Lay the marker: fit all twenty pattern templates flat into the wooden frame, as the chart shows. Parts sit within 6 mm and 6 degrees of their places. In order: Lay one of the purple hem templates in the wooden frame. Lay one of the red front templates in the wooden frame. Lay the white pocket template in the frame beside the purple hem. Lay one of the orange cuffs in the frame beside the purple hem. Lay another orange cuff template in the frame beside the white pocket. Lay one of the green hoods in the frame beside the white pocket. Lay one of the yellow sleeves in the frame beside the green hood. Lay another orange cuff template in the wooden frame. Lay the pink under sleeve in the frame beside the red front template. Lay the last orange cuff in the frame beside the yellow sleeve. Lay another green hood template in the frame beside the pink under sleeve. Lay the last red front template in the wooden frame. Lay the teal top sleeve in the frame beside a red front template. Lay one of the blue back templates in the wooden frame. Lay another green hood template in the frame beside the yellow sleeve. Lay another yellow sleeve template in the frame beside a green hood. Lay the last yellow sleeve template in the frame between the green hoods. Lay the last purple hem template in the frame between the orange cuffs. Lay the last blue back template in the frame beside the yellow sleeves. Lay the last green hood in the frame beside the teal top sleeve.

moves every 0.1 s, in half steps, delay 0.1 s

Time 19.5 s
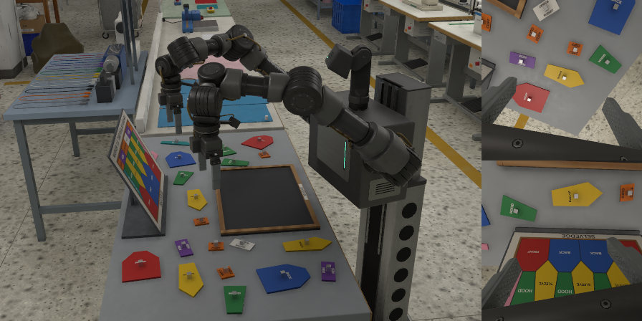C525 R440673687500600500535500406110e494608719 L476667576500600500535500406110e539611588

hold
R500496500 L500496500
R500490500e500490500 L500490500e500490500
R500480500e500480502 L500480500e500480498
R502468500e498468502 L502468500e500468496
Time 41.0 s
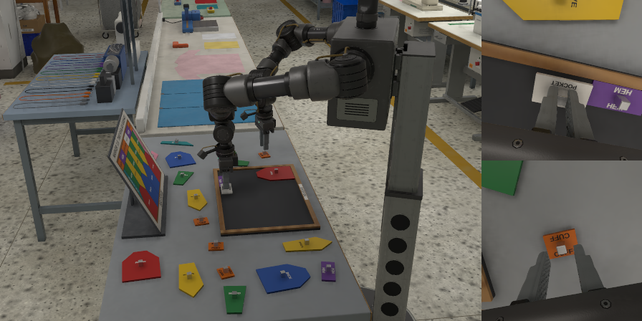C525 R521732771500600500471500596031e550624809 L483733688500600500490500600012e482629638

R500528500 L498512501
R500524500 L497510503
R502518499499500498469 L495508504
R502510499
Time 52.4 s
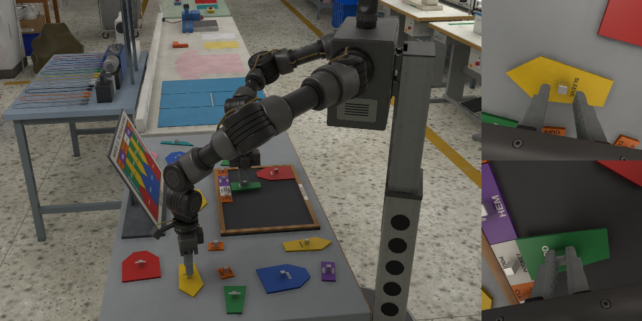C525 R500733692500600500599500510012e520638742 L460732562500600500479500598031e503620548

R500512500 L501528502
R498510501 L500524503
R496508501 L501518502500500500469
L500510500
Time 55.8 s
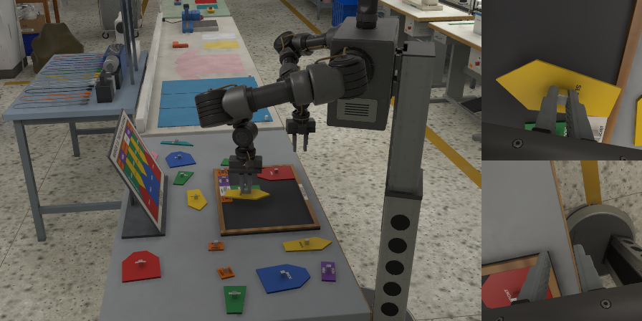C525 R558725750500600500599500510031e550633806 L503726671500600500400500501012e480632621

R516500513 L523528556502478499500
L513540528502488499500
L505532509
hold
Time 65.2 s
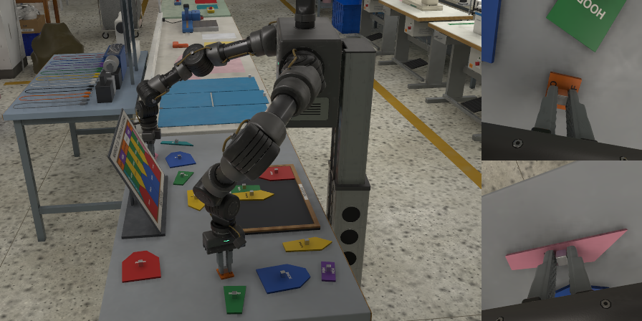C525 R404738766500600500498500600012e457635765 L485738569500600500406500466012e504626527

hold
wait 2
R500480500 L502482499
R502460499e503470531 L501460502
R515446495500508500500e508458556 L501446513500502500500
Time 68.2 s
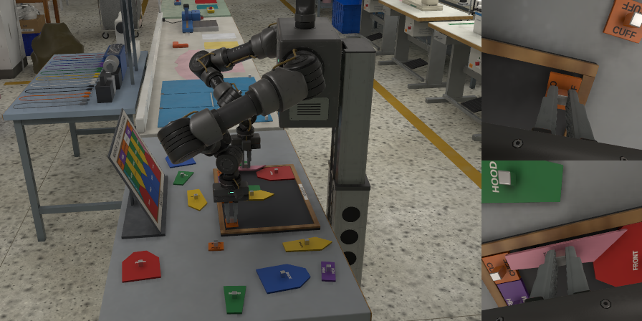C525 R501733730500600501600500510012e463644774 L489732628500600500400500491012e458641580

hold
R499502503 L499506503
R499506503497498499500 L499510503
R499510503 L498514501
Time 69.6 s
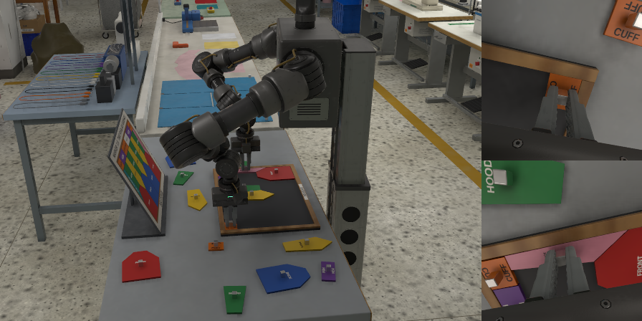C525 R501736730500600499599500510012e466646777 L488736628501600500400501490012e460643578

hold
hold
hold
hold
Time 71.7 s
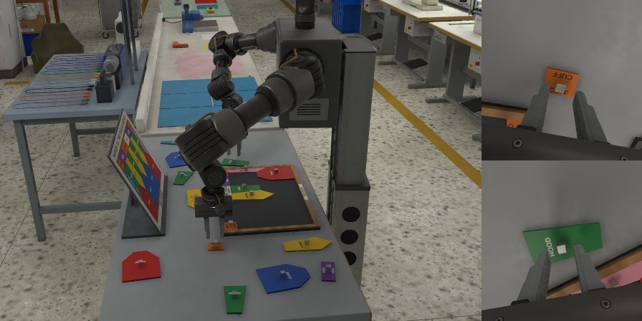C525 R490730754500600500597500477031e481632808 L476730603500600500400500495031e475630549

R500506500 L502506499
R500516500 L502514499
R500524500 L502524499
R500528500 L501530502e497514508
R498526501 L501528502e497512508
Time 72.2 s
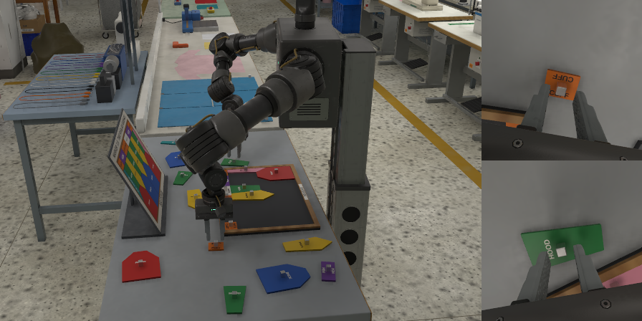C525 R490734754500600500597500477031e482635808 L477734602500600500400500495031e475633549

R500522500 L500520500e499510507
R500514500500500500469 L500514500500500500469e503510501
R501508497
L500504500
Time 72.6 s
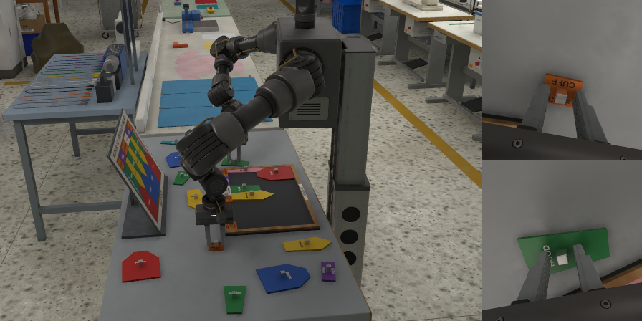C525 R489738754500600500597500477021e482637807 L477738603500600500400500495020e475635550

hold
hold
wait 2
R500480500 L500480500
R500460500 L499460503498502501500
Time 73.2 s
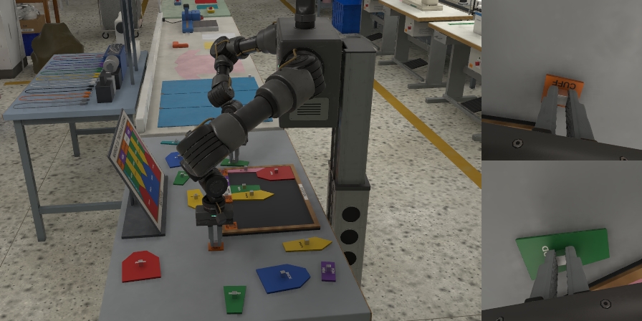C525 R489738753500600500597500477012e482637807 L477738603500600500400500495012e475634550

R501446488500496500500e476464491 L503446516500512500500
R506448475500492500500e464470474 L505448535500526500500
R510462454500486500500e447484445 L509460564500548500500
R513476437500482500500e435498420 L512476589500568500500
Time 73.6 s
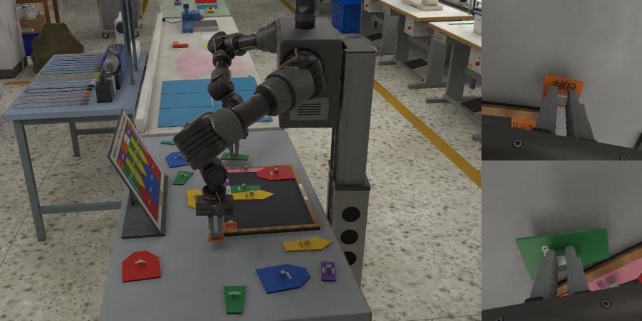C525 R490728750500600500598500480012e476631803 L477728607499600500400499506012e469629555

R516490423500478500500e430514393 L516490609499582498500
R519496415500476500500 L517498620499588498500
R521500411500476500500 L518500623500590500500
R520500414500476500500 L520500623500590500500
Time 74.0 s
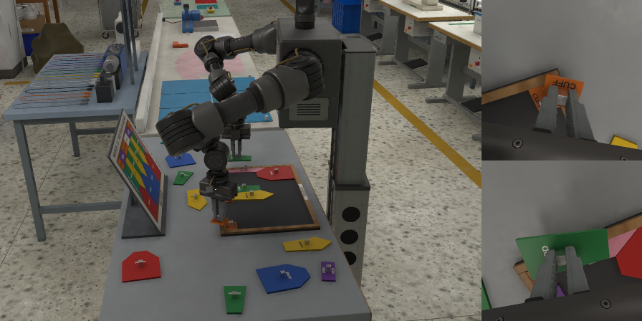C525 R493726735500600500600500495012e463635781 L480726628500600500418500557012e455633581

R518504424500480500500 L520498623501592502500e466510658
R514512439500484500500 L519500621500590500500e477506649
R509528461500490500500 L517504606500578500500e491508625
R505540478500494500500 L515512586500562500500e501514594
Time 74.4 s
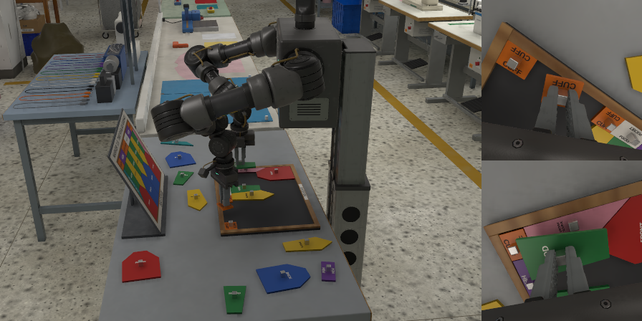C525 R496727721500600500600500508012e459639764 L484726651500600500466500594012e450635610

R503532492 L509528553501540502500e507524554
L504540529502522499500e512530526
L502532510502508499500
hold
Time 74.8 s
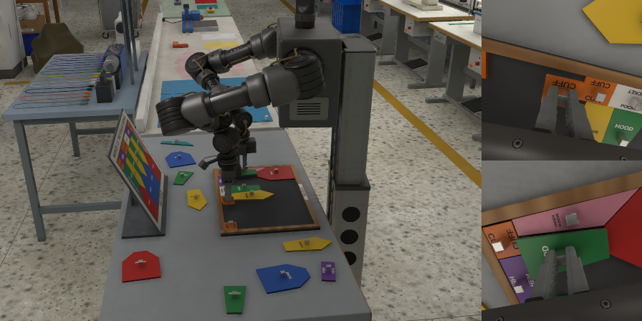C525 R497733720500600500600500509012e460643764 L485732661500600500490500600012e452639617

L500502500
hold
hold
R500504500 L500504500
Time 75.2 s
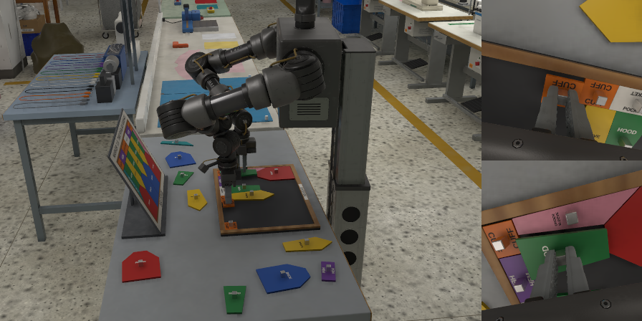C525 R497732720500600500600500509012e460643764 L485733661500600500490500600012e452639617

R500510500 L498508501
R501514502 L498512501
R501514502 L498512501
R501510502 L496510502
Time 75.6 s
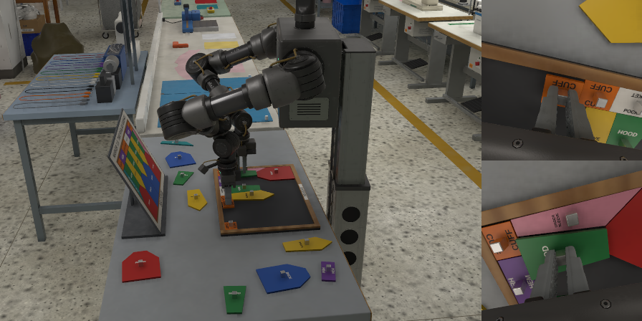C525 R497734720500600500600500509012e461645765 L485734661500600500490500600012e452641617

R500508500 L495508504
hold
hold
hold
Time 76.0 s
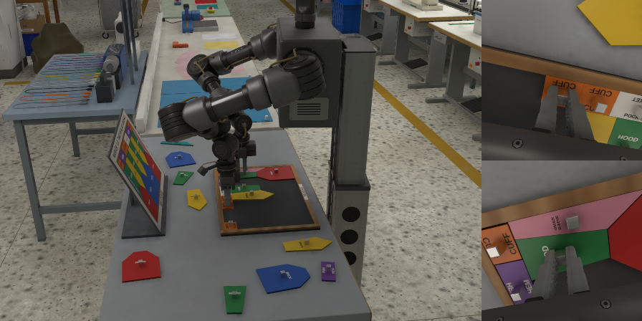C525 R497736720500600500600500509012e461645765 L485736662500600500490500600012e453642617

R500500500500498500519 L498500501500502500519
hold
hold
hold
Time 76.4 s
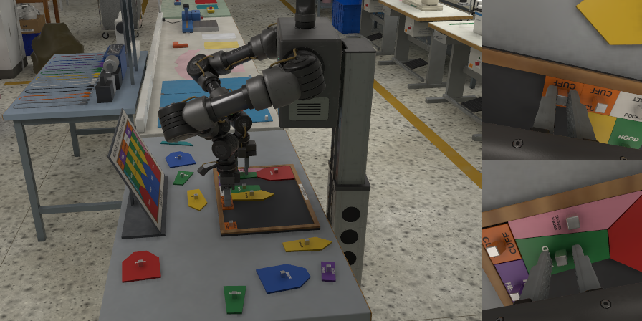C525 R497736720500600500599500510031e461645765 L484736662500600500491500600029e453641617

hold
hold
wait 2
R500480500 L500478500
R499460503 L498460496
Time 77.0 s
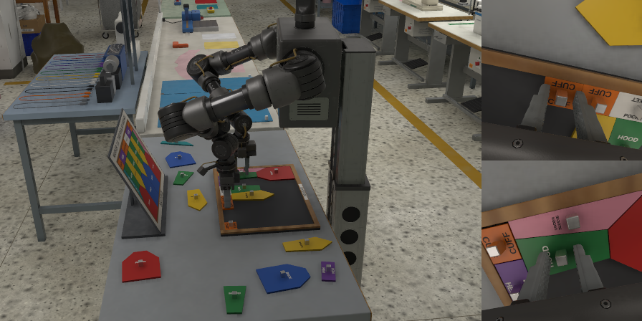C525 R497735720500600500599500510031e461645765 L484735662500600500491500600031e452641617

R489452514500502500500 L493454484
R475462531500504500500 L486464465500498500500
R454480558500508500500 L471478436
R435492580500508500500e535456627 L459490413500496500500
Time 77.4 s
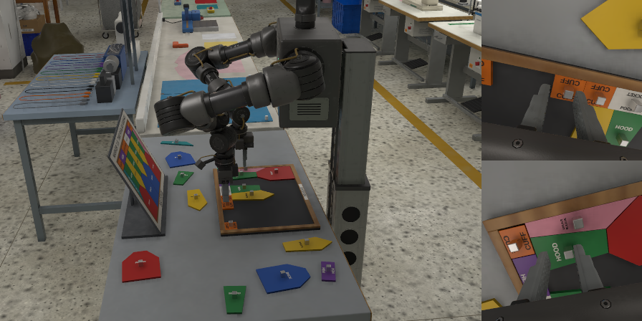C525 R492727725500600500600500508031e460637773 L482727656500600500490500600031e450634610

R419500598500510500500e554454643 L445500393498496501500
R412500606500510500500e562450637 L440500387500496500500
R410500611500512500500 L434500383500496500500
R412498610500512500500 L434500387500496500500
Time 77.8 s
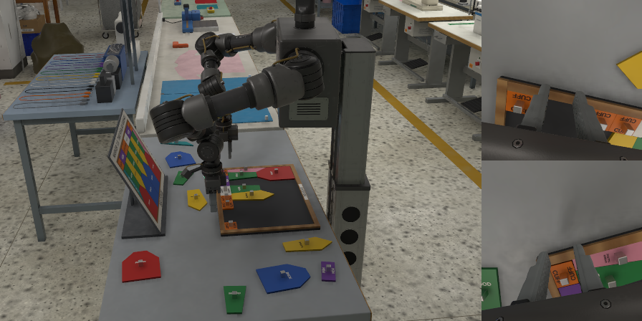C525 R476727745500600500600500501031e471628798 L470727635500600500488500599031e454630583

R410498611500512500500 L428500390e541468387
R411500608500510500500 L425500393500496500500e542468404
R409500609501510502500 L422500395e542472417
R410500611501510502500 L420500396500496500500e540478429
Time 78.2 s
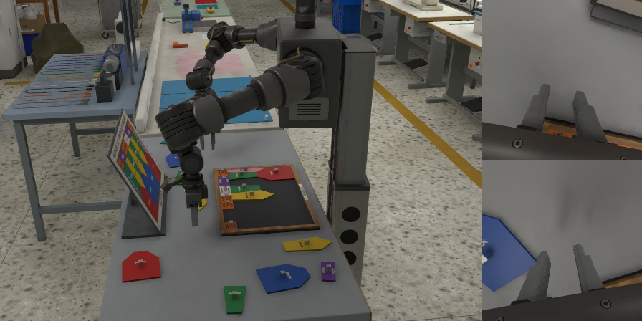C525 R459727766501600500600499494031e481622811 L456727614500600500485500599031e462624563

R410500611501512502500 L416500397500496500500e533478446
R409500609500512500500 L412498402
R410500611500512500500 L410498403498496501500
R411500608501510502500 L409500410
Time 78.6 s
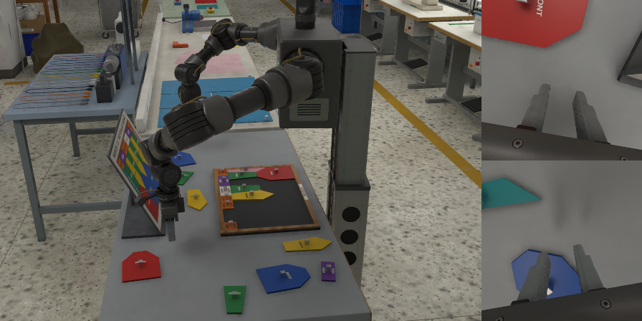C525 R441727788501600499599499486031e483621812 L439727594501600500483500599031e467620555

R421506597501510502500 L415506418501496502500
R432512583501508502500 L425512431
R450516560501506502500 L445516450
R464516542503504501500 L461514467498498501500
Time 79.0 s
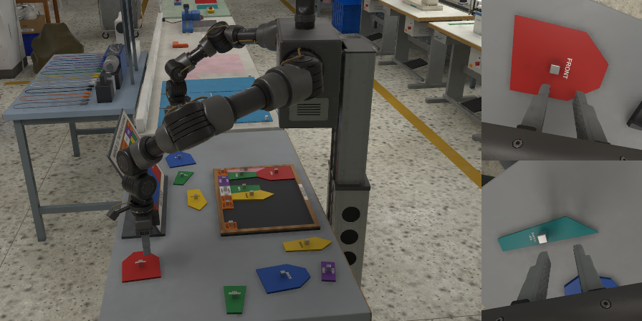C525 R427729805500600499598500480031e478624807 L424729581500600501482499598031e466621556

R481512522 L481510482
hold
hold
R502498499
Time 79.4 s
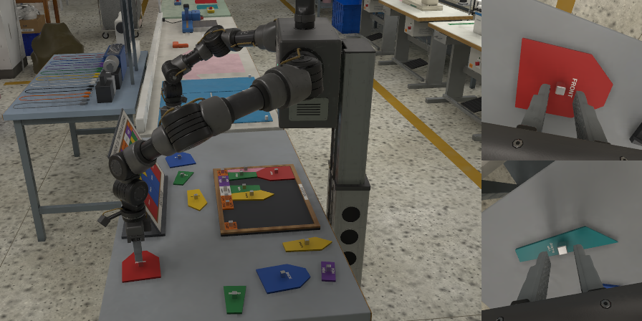C525 R425731808500600500598500480031e476626805 L422730578500600500481500598031e466623557

hold
R500506500 L500504500
R499516498 L503514501
R499524498 L504526500
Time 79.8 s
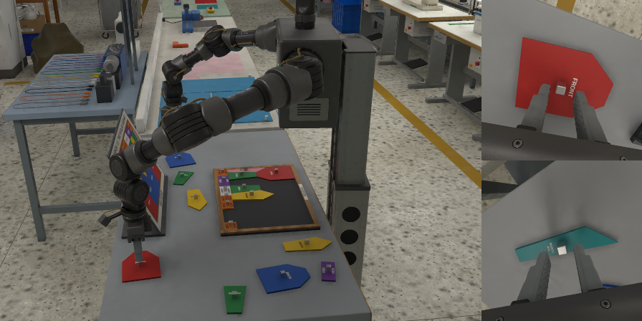C525 R425732807500600500598500480031e476626804 L422731578500600500481500598031e466623558

R499528498 L503530501
R499528498 L502528499
R500522500 L502522499
R500514500500500500469 L499514498500500500469
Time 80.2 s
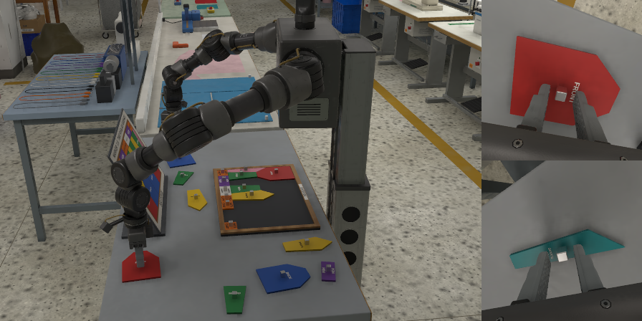C525 R425737807500600500598500480031e475630802 L423737578500600500481500598031e465627559

R501508502 L500508500
hold
hold
hold
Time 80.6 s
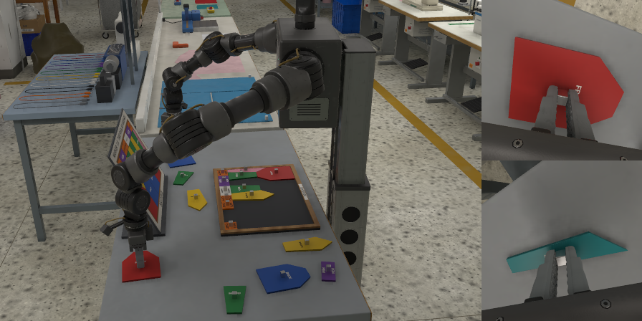C525 R425738807500600500598500480012e475631801 L423738578500600500481500598013e465628560

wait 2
R500480500e501478508 L500480500
R503460497 L503458503
R510444482500502500500 L516444510501492502500e507456477
R522446461500504500500 L538444520500482500500e518462468
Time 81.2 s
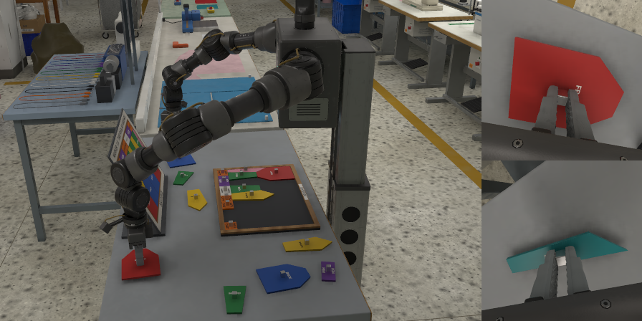C525 R425733807500600500598500479012e476626804 L423733579500600500480500598012e466623557

R538454433 L566454540500468500500e522474466
R552466406498506501500 L591466555500456500500e527488463
R562480384497506499500 L609482567500446500500
R569492376499508498500 L621494573502440499500
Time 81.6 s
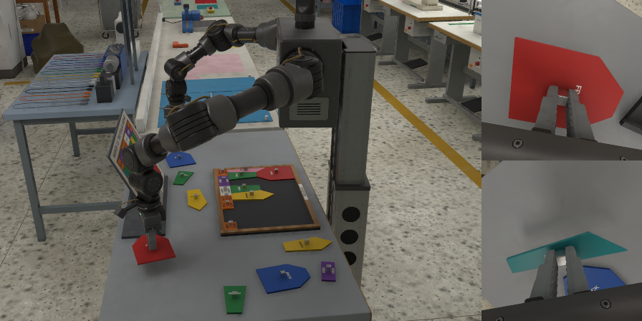C525 R433725793499600500597501476012e480620810 L436725587499600500458500591012e471620550

R571498371499508498500e491508489 L624500576501438497500
R570500369499508498500e478512475 L625500577501438497500
R571502371499508498500e468514464 L621500577502438499500
R569502372499508498500e462518456 L622502575502438499500
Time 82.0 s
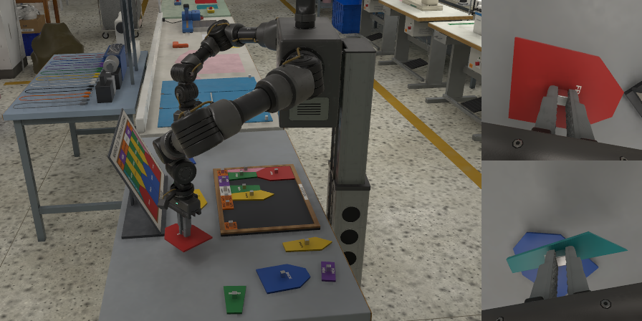C525 R446725768500600500596500471012e477622807 L460725601499600500425500567012e471625551

R560500390498508501500e463518453 L607500566499446498500
R546500413 L585500552499458498500
R532500444 L555500534499472498500
R518500468499502498500 L531500519500484500500
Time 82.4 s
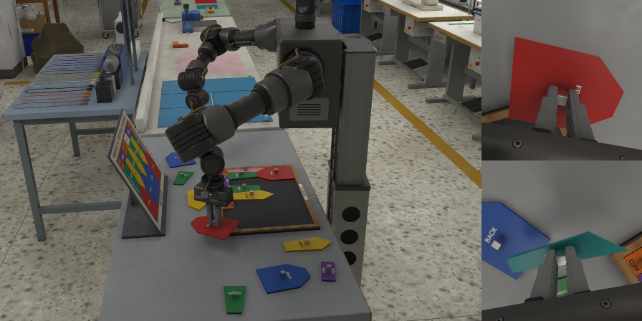C525 R457725748499600500594501467012e471625799 L479725613500600500408500539012e466631560

R508500488 L512500508500492500500
hold
hold
hold
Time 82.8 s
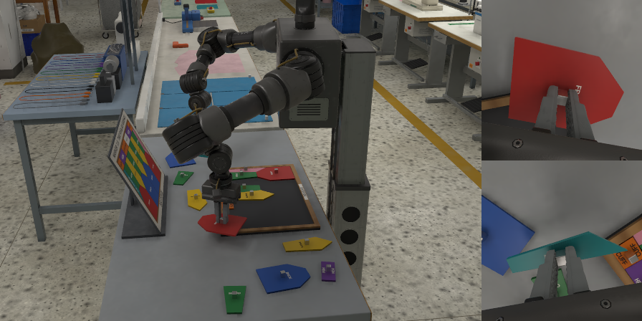C525 R458725746500600500594500466012e470626797 L482725615500600500406500534012e465632561

B499500501
B494500508
B485500523
L504498498 B473499543
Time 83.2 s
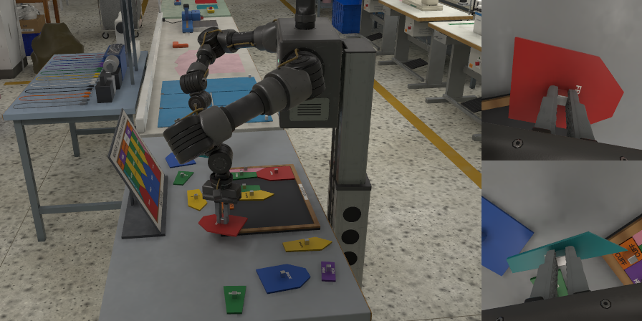C525 R459725745500600499594499467012e471626796 L484725614500600500405500532012e469632560

R505496496 B463498562
B455496575
R504496494 L507498495 B451495581
R501498498 B449495583
